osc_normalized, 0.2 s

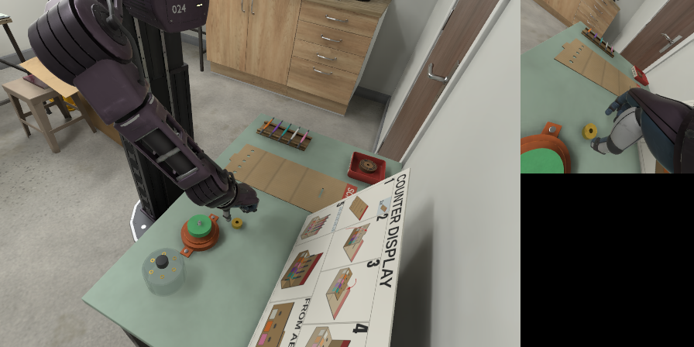R 451 -166 60, 0 1 -100, 10 100 1, 29, tips 13 11 104, 13 68 105, 5 37 62, -8 34 56, -18 33 50. Base. Camera 709 -489 598, -39 60 -70, 78 62 10

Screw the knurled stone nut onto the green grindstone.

[0.000, 0.000, 0.000, -0.004, 0.003, 0.007, 0.28, 0.000, 0.000, 0.000, 0.000, 0.000, 0.000, 0.000, 0.000, 0.000, 0.000, 0.000, 0.000, 0.000, 0.000, 0.000, 0.000, 0.000, 0.000]
